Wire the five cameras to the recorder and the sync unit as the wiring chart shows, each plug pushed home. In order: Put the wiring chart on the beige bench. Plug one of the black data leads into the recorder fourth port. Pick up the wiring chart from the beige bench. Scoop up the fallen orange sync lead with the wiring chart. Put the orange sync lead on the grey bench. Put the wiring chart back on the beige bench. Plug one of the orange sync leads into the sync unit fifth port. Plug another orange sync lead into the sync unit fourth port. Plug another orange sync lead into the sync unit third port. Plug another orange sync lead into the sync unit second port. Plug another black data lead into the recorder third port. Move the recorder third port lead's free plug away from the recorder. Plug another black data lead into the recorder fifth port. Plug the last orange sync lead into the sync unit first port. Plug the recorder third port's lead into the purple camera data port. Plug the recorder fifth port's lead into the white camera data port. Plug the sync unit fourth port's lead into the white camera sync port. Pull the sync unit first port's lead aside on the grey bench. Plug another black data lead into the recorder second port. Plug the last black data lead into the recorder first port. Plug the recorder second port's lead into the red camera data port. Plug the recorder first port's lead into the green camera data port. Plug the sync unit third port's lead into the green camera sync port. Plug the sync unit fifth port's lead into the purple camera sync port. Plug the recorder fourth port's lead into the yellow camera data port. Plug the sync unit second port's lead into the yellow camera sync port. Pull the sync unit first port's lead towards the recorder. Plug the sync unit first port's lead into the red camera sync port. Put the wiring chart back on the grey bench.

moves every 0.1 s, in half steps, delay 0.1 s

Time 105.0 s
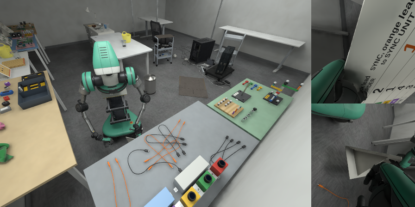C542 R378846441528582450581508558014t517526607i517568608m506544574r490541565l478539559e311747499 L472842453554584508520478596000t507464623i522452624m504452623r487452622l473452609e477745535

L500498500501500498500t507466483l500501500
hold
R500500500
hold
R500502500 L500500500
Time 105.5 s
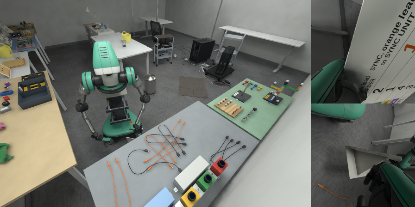C542 R378846441528582450581508558014t517526607i517568608m506544574r490541565l478539559e311747499 L472842453555583508520478595000t507464622i522452624m504452623r487452622l473451609e476745535

hold
R500502500e495502496 L498500501e501508504
R500502500e493502496 L498500501e500510506
R499504502e495504496 L499504502e498510506
R500502500e497502497 Le499508504
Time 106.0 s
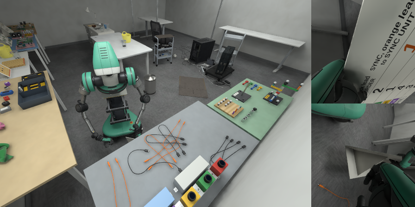C542 R378847441528582450581508558014t517526607i517568608m506544574r490541565l478539559e310748498 L471843453555583508520478595000t507464622i522452624m504452623r487452622l473451609e476746535

R499504502e499504498 L500502500
R500504500e498506499 L498504499
R500504500e498506499 L500504500t506467484m501507496l501502499
R500506500e497506497 L498504499e498512506
R500506500e497506497 L500502500e498512508
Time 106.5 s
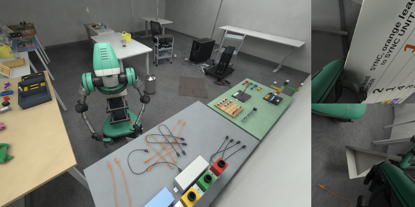C542 R378848441528582450581508558014t517526607i517568608m506544574r490541565l478539559e310749498 L471844453555583508520478595000t507464622i522452624m503452623r487452622l473452609e476748536

R499506502e497506497 L498504501e498514508
R500506500e496506499 L500504500e499512504
R500506500e497508497 L499506502e499512504
R500506500e497508497 L500506500e501512504
R498506499e495508496 L500506500e501512504
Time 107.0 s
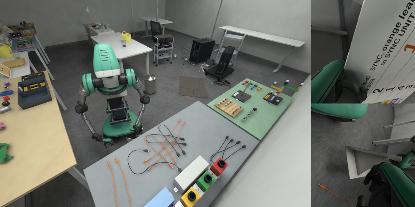C542 R378850441528582450581508558014t517526607i517568608m506544574r490541565l478539559e309750497 L471846453555583508520478595000t507464622i522452624m503452623r487452622l473452609e475751537

R499508502e497510497 L500506500e501514502
R500508500e497510497 L498506499e501514504
R500508500e497510497 L500508500e499514504
R500508500e497510497 L500508500e499514504
R500508500e497510497 L500508500e501514504
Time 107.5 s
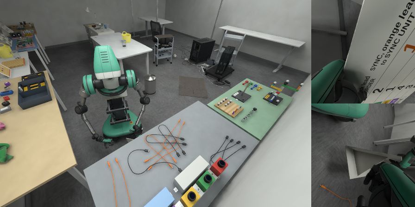C542 R378852441528582450581508558014t517526607i517568608m506544574r490541565l478539559e308753497 L472848453555583508520477595000t507464622i522452624m503452623r487452622l473452609e475754538

R500510500e495510496 L498508501e501516504
R500510500e495512496 L498508499e501516504
R499510502e495512496 L500508500e501516504
R499510502e495512496 L500508500e501514502
R500510500e497512497 L500508500e501516504
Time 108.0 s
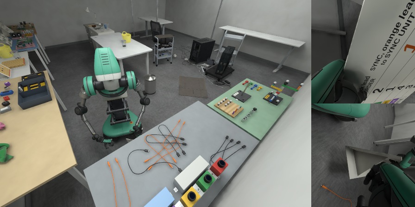C542 R378855441528582450581508558014t517526607i517568608m506544574r490541565l478539559e307755496 L471851453555583508520477595000t507464622i522452624m503452623r487452622l473452609e475758539

R500510500e497512497 L500508500e501516504
R500510500e495512496 L500510500e501516504
R499510502e495512496 L500510500e501516502
R500510500e495512496 L500510500e501518502
R500510500e495512496 L498508499t505467484i497519490e501518504
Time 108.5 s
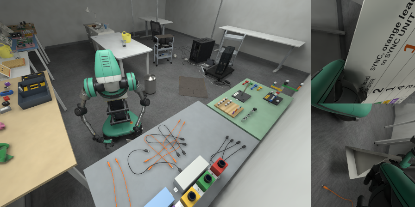C542 R378858441528582450581508558014t517526607i517568608m506544574r490541565l478539559e305758495 L471854453555583508520477595000t507464622i522452624m503452623r487452622l473452609e475762539

R500510500e495512496 L498510499e501518504
R500512500e495512496 L500510500e501518504
R500512500e497512497 L499510502e501516504
R500512500e497512497 L499510502e501516504
R500510500e495512496 L500510500e501518504
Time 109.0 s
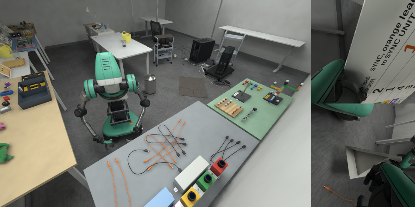C542 R378861441528582450581508558014t517526607i517568608m506544574r490541565l478539559e304761494 L471857453555583508520477595000t506464622i521452624m503452623r487452622l473452609e475767540

R500510500e495514496 L500510500e501518504
R500510500e495512496 L500510500e501518504
R500510500e495512496 L500508500e501516502
R499512502e495512494 L498508499e501518502
R500512500e495512496 L498510499e501518504
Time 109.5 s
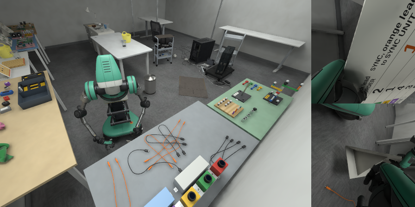C542 R378864441528582450581508558014t517526607i517568608m506544574r490541565l478539559e303764493 L471859453555583508520477595000t506464622i521452624m503452623r487452622l473452609e475771541

R500512500e495512496 L500510500e499518504
R500510500e497512497 L500510500e499516504
R499510502e497512497 L500508500e499516502
R500510500e497512497 L500508500e499516502
R500510500e495512496 L500508500e501516504
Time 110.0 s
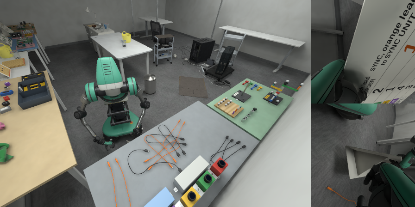C542 R378867441528582450581508558014t517526607i517568608m506544574r490541565l478539559e302767492 L471862453555583508520477595000t506464622i521452624m503452623r487452622l473452609e475775542

R500510500e495512496 L500508500e499516504
R500510500e495512496 L500508500e499516504
R500508500e497510497 L498508499e499514502
R500508500e497510497 L500508500e499514502
R500508500e497510497 L500508500e499514502
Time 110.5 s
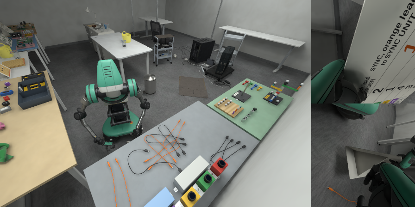C542 R378869441528582450581508558014t517526607i517568608m506544574r490541565l478539559e301770491 L471865453555583508520477595000t506464622i521452624m503452623r487452622l473452609e475779543

R500510500e497510495 L500508500e499514504
R500508500e497510495 L498506499e499514504
R500508500e497510497 L498506499e499514504
R500508500e497510497 L499508502e499512504
R498508499e497508497 L500506500e499512504
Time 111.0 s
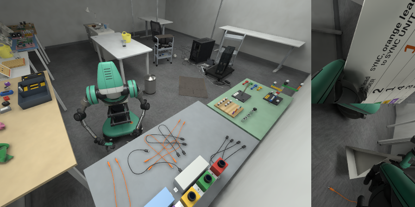C542 R378872441528582450581508558014t517526607i517568608m506544574r490541565l478539559e300773490 L471867453555583508520477595000t506464622i521452624m503452623r487452622l473452609e475783543

R500506500e497508497 L500504500e499510504
R499506502e499508498 L498504499e499510502
R500506500e499508498 L500506500e499510504
R500506500e499508498 L500504500e497510503
R501506502e499508498 L499506502e497510503
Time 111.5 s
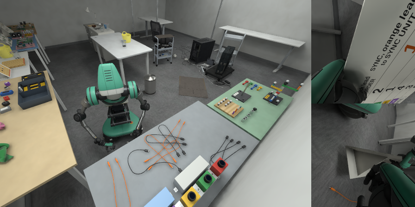C542 R378873441528582450581508558014t517526607i517568608m506544574r490541565l478539559e299775490 L472869453555583508520477595000t506464622i521452624m503452623r487452622l473452609e475785544

R499504502e499506498 L498504499t505467484i498520489l500501500e497508503
R500504500e499506498 Le498508501
R500504500e499506498 L500502500
R500504500e499506498 L500502500
R500504500e499504498 L500502500
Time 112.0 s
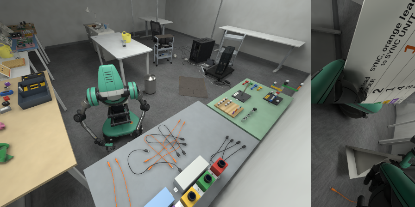C542 R378875441528582450581508558014t517526607i517568608m506544574r490541565l478539559e299776489 L472870453555583508520477595000t506464622i520453624m503452623r487452622l472451609e474788545

Re499504498
R500502500 L500500500e493506504
L500502500e490506505
Le493506504
Ll501502499
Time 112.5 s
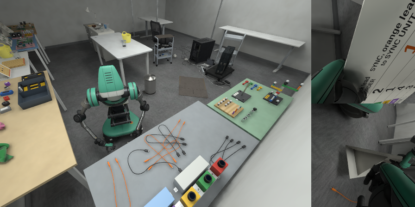C542 R378875441528582450581508558014t517526607i517568608m506544574r490541565l478539559e298777489 L472871453555583508520477595000t506464622i520453624m503452623r487452622l472451609e473789545

R500502500
hold
R500500500
hold
hold
R513510500500502500500
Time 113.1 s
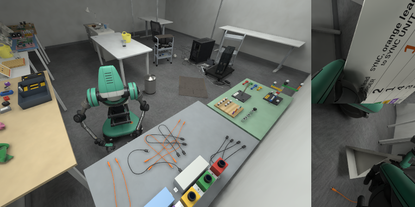C542 R378876441528582450581508558014t517526607i517568608m506544574r490541565l478539559e298777489 L472871453555583508520477595000t506464622i520453624m503452623r487452622l472452609e473790545

R528522498
R547536498498504499500
R556544494496506501500
R564550495496508501500
R565550493496508501500 Lt504468485
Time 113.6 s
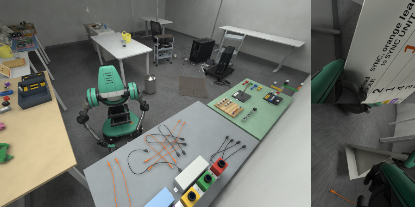C542 R386882440527581448583508556014t517526607i517568608m506544574r490541565l478539559e307783488 L472871453555583508520477595000t506464622i520453624m503452623r487452622l472452609e473790545

R559548497496508501500
R552540495496508501500
R540532498
R531524495
R517514499
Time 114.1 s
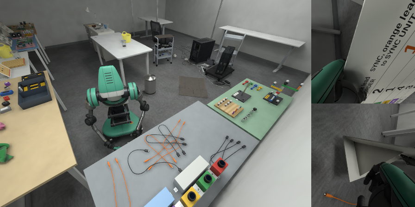C542 R399893439523580444586510550014t517526607i517568608m506544574r490541565l478539559e325790489 L472871453555583508520477595000t506464622i520453624m503452623r487452622l472452609e473790545

hold
hold
hold
B502498500
B508493500
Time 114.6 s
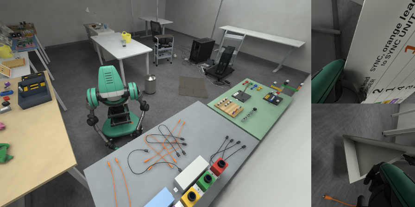C542 R402895439523580444586510550014t517526607i517568608m506544574r490541565l478539559e329791489 L472871453555583508520477595000t506464622i520453624m503452623r487452622l472452609e473790545

B517486500
L499500498500500500500 B525479501
B531474501
B535471501
B535470501
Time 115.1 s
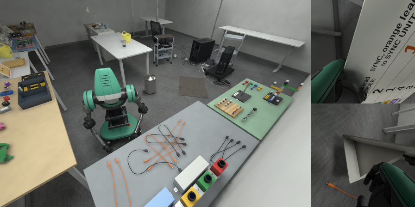C542 R396895426523580444586510550014t517526607i517568608m506544574r490541565l478539559e325791478 L466871440555583508520478595000t506465623i520453624m503452623r487452622l472452609e468790535

B533472501
B528476501
B522482500
B513489500
L499496502
